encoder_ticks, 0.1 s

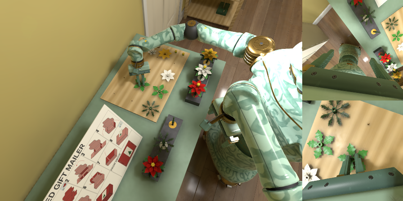R joints 92 55 -86 60 -99 93 -113, 608 -404 770, 2 37 -93, 100 -7 0, 14. L joints 137 18 -84 102 -99 122 -133, 411 28 1071, 0 0 -100, 0 -100 0, 110. Torso joints 184. Base. Camera 658 184 1696, -7 -45 -89, -97 24 -4
3098,2669,1074,2731,921,3101,766,14,3610,2252,1097,3210,922,3433,529,110,184,0,0,2048

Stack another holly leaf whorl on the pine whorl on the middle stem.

3098,2666,1074,2726,922,3101,765,10,3610,2252,1096,3210,921,3433,529,110,184,0,0,2048
